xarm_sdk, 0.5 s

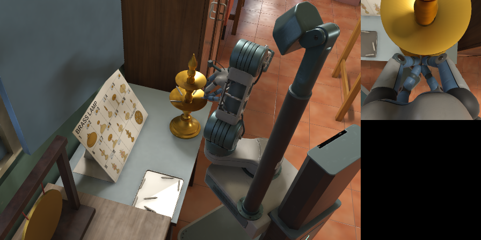R 430 -32 240, 33 34 -88, 4 -94 -35, 9, tips 0 -17 157, 17 0 158, 0 11 155, -11 0 154. Base. Camera -376 748 1217, 55 -43 -72, -56 -83 7
arm.set_servo_cartesian([429.6, -32.2, 239.7, -158.6, -19.0, -5.1])
arm.set_gripper_position(46)
arm.move_thumb(0.0, -16.8, 157.4)
arm.move_index(16.9, 0.0, 157.5)
arm.move_middle(0.0, 10.9, 154.8)
arm.move_ring(-10.7, 0.0, 154.4)
base.move(0.0, 0.0, 0.0)

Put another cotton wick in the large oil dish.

arm.set_servo_cartesian([446.0, -23.1, 213.9, -158.7, -19.6, -6.1])
arm.set_gripper_position(25)
arm.move_thumb(0.0, -17.1, 157.7)
arm.move_index(16.9, 0.0, 157.6)
arm.move_middle(-0.5, 6.4, 152.5)
arm.move_ring(-5.8, 1.0, 151.9)
